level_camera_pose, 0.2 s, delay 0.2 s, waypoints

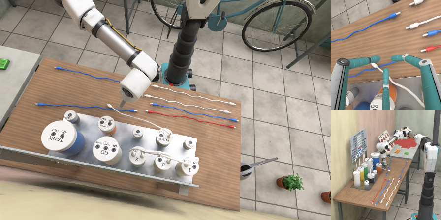R -90 780 379, -19 94 30, 52 35 -78, 30, tips 0 -21 200, 18 10 200, -18 11 200. Base. Camera 909, 12 92 38, 99 -13 0
R478695345481594530552535422030t500500500i500500500m500500500 B500500500

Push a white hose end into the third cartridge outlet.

R462706346464588531568547444029m500499500 B500501500
